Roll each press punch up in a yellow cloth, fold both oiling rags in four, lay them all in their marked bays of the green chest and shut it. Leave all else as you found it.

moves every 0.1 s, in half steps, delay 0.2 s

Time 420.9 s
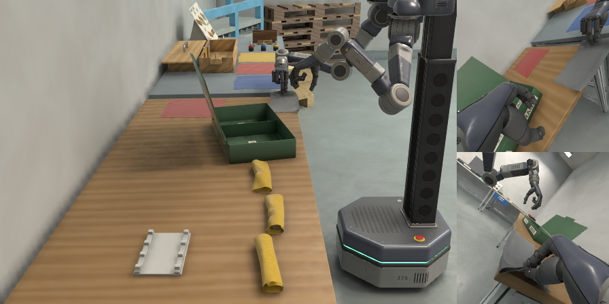C522 R559664836494583445490445417000t515537626i525546624m507550627r491540563l479539556e630650858 L569635743492600504588509453045t515483624i524423626m507423626r490460566l479461560e646638700

R500468486510498499500r500500497l500500498
R501470484511500498500r500500497l500500498
R501472481513500499500l500501498
R500474478514498500500r499501498l500501498
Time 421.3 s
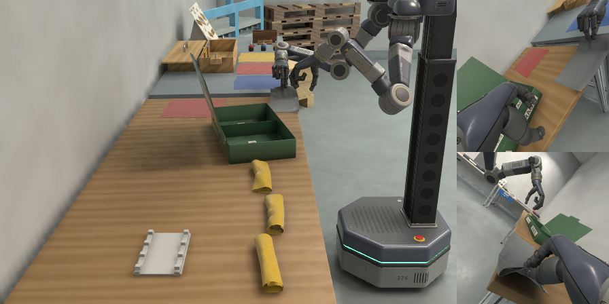C522 R559658833495588452490452413000t514537626i524547624m507550627r491540559l479540554e628649857 L569635743492600504588509453045t515483624i524423626m507423626r490460566l479461560e646638700

R499476476516498498500
R501478474516498498500l500501499
R502480472516498498500r500501499l500501499
R500482471516498498500
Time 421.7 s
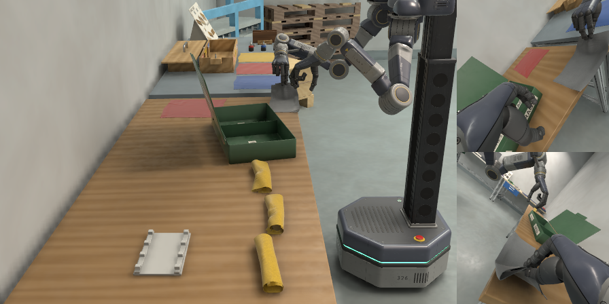C522 R559653828496593463491462408000t514537626i524547624m507550627r490541557l478541552e626647855 L569635743492600504588509453045t515483624i524423626m507423626r490460566l479461560e646638700

R500480471516498498500r500502499
R500480471516498498500
R501482474514500500500
R500484478514500500500
